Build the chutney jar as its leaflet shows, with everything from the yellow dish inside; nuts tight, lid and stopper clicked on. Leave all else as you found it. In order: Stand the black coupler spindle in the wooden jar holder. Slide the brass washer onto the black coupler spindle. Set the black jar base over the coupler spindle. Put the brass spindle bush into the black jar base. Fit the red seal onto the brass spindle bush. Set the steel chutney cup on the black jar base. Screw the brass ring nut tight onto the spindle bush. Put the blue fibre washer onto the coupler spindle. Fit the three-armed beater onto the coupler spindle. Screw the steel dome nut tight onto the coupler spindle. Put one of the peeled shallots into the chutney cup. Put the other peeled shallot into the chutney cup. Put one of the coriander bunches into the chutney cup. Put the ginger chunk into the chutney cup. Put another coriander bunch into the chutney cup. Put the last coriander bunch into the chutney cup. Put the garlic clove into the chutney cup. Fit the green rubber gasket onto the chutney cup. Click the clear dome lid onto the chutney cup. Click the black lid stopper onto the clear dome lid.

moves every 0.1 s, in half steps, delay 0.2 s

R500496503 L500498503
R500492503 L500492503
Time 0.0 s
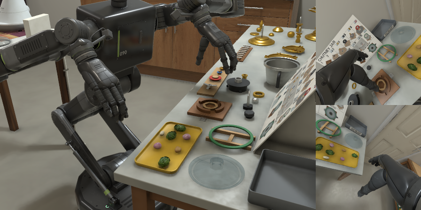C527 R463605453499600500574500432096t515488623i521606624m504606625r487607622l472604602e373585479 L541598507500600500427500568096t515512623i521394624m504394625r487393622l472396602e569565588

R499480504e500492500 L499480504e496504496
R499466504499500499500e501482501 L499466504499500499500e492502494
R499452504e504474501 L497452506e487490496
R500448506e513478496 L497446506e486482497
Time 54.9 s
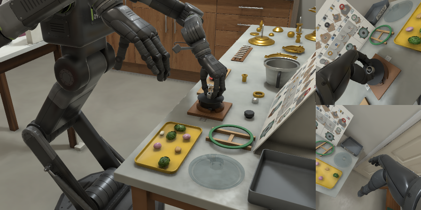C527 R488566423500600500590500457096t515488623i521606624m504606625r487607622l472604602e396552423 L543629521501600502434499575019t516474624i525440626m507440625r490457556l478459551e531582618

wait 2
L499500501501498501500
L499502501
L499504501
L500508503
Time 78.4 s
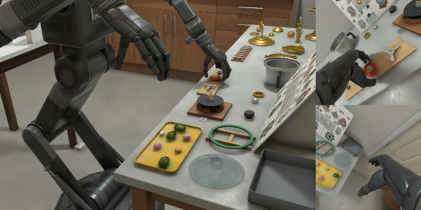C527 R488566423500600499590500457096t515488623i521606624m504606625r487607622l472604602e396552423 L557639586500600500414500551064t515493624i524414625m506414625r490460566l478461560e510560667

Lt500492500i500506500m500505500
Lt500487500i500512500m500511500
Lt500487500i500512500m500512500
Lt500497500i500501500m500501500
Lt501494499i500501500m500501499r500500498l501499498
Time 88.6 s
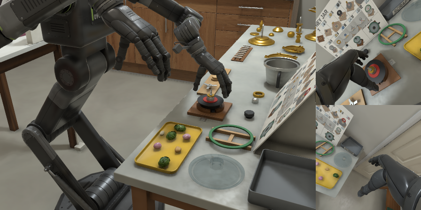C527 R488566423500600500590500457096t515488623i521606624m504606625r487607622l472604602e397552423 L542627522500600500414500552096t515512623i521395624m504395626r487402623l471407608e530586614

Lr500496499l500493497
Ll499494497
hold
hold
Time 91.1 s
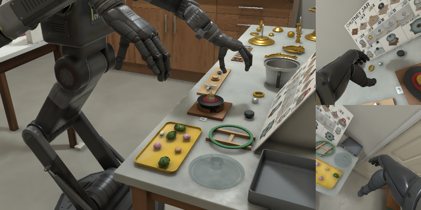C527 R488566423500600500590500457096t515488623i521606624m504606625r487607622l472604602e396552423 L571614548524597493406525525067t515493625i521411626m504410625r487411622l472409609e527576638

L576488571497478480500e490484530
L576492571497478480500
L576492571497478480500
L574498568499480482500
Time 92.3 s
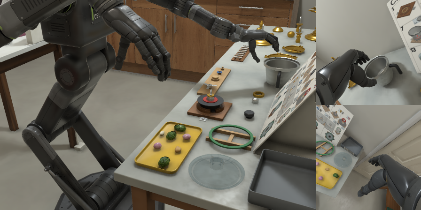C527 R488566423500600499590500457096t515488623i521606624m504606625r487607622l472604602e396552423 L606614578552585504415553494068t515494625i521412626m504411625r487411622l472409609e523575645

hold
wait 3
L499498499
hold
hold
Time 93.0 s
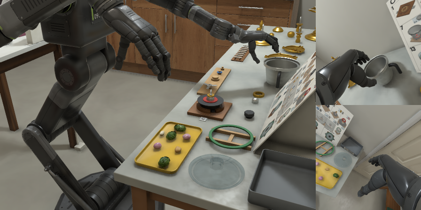C527 R488566423500600499590500457096t515488623i521606624m504606625r487607622l472604602e396552423 L606614578552585504415553494068t515494625i521412626m504411625r487411622l472409609e523575645

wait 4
L500510500t500496500i500504500m500505500r500505500l500505500
L501522501e501504496
L503538500i500504500m500505500r500505500l500505500e501510490
L506544500t500496500i500504500m500505500r500505500l500505500e499516487
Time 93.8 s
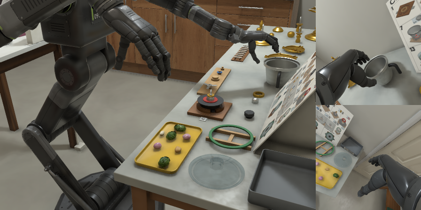C527 R488566423500600499590500457096t515488623i521606624m504606625r487607622l472604602e396552423 L606615578552585504415552494064t515493625i521413626m504414625r487413622l473413609e524576645

L504548499t500496500i500504500m500505500r500505500l500506500e497520486
L506540500i500504500m500505500r500505500l500505500e499518487
L504530501t500496500i500505500m500505500r500505500l500505500e499514490
L500520500t500496500i500505500m500505500r500505500l500506500e499508493
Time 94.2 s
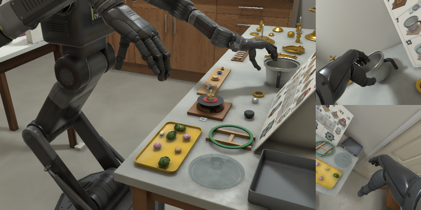C527 R488566423500600499590500457096t515488623i521606624m504606625r487607622l472604602e396552423 L607624578552585504415553494054t515488625i521418626m504420625r487420622l473420609e523579642

Lt500496500i500505500m500505500r500505500
Lt500496500i500506500m500505500r500505500l500505500
Lt500496500i500506500m500505500r500505500l500505500
Lt500495500i500506500m500505500r500505500l500505500
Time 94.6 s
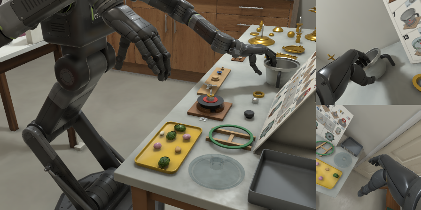C527 R488566423500600499590500457096t515488623i521606624m504606625r487607622l472604602e396551423 L608628578552585504415553494044t515484625i521424626m504426625r487425622l472426609e523580641

Lt500495500i500506500m500505500r500505500l500505500
Lt500495500i500506500m500505500r500505500l500505500
Lt500495500i500506500m500505500r500505500l500505500
Lt500495500i500506500m500505500r500505500l501500500
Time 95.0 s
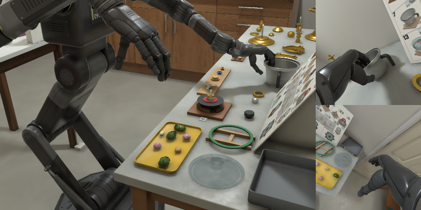C527 R488566423500600499590500457096t515488623i521606624m504606625r487607622l472604602e396551423 L608628578552585504415553494031t515478625i521432626m504432625r487432622l472432609e523580641

Lt500494500i500506500m500505500r500505500l500499500
Lt500494500i500506500m500505500r500505500
Lt500494500i500507500m500505500r500505500
Lt500494500i500507500m500505500r500500499
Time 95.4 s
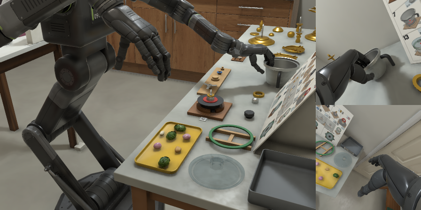C527 R488566423500600499590500457096t515488623i521606624m504606625r487607622l472604602e396551423 L608628578552585504415553494020t515473625i521438626m504438625r487437622l473433609e523580641

Lt500494500i500507500m500505500r500499499
Lt500494500i500502499m500505500
Lt500494500i500501499m500505500
Lt500498499i500506498m500501499
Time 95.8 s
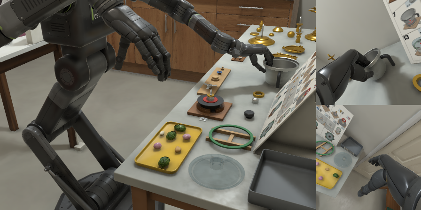C527 R488566423500600499590500457096t515488623i521606624m504606625r487607622l472604602e396551423 L608628578552585504415553494006t515465625i521445627m504444626r487438621l472433609e523580642

Lt501485494i499513496m500502498r500501500l500501500
Lt503472487i498518493m500505496r500502499
L501500501t505463481i498518491m500508496r501504499l500502500
Lt506465482i499517492
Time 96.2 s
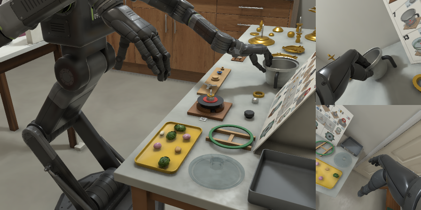C527 R488566423500600499590500457096t515488623i521606624m504606625r487607622l472604602e396551423 L608628578552585504415552494001t514465625i521450626m504447625r487438621l472433609e523580642

Lt506466483i501518492l500502500
Li499520491m501508496l500502500
Lt504468484
L499496501500498497500
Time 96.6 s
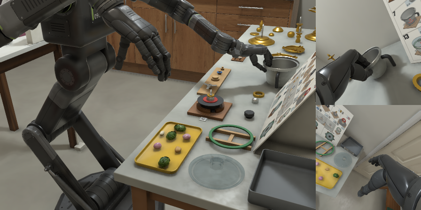C527 R488566423500600499590500457096t515488623i521606624m504606625r487607622l472604602e396551423 L608628578552585504415552494000t515462624i520448626m504447624r488440621l473435609e523580641

L499494501l500502500
L499486501
L494474497
L477462486500502500500
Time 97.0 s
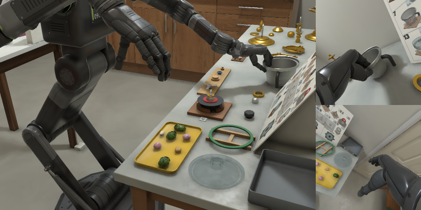C527 R488566423500600499590500457096t515488623i521606624m504606625r487607622l472604602e396551423 L608628578553585504415553494000t515462624i521449626m504448624r488440621l473436609e523580641

L456456470
L439458459500502500500
L431462453499502499500
L428468451500504500500e504506487
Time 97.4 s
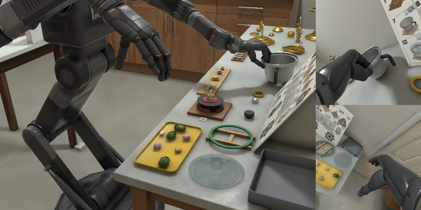C527 R488566423500600499590500457096t515488623i521606624m504606625r487607622l472604602e396551423 L604622575552585504415552494000t515462624i521449626m504448624r488440621l473437609e523579642

L429470452e507508482
L428470451500502500500e508512475
L428474451500502500500e506518469
L429474449500504500500e507518465
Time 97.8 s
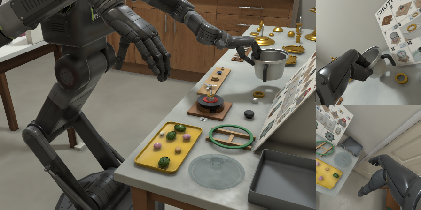C527 R488566423500600499590500457096t515488623i521606624m504606625r487607622l472604602e396552423 L588615564552585503415552496000t515462624i521449626m504448624r488440621l473437609e524581639

L426474449e507520459
L428474451500502500500
L426474449500502500500i498519491r499502500l500502499
L426476449
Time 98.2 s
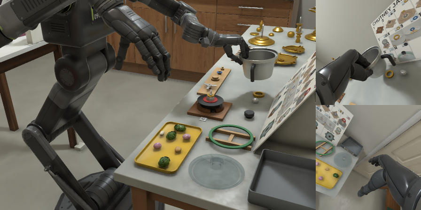C527 R488566423500600499590500457096t515488623i521606624m504606625r487607622l472604602e396552423 L573610554552586502415552498000t515462624i521449626m504448624r488440621l473437609e525585631

L428476451499502501500e506522438
L428478451499504501500e506518432
L428478451500504500500r500503499e493528428
L426480449e448574419
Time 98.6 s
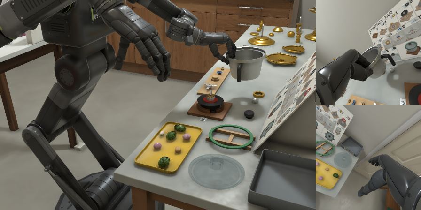C527 R488566423500600499590500457096t515488623i521606624m504606625r487607622l472604602e397552423 L558605543551586501414551499000t516462624i521449626m504448624r487441621l473438609e526590618

L428480451500502500500e408602414
L425484453e393598415
L428482453500502500500e400570417
L429484455e412548424
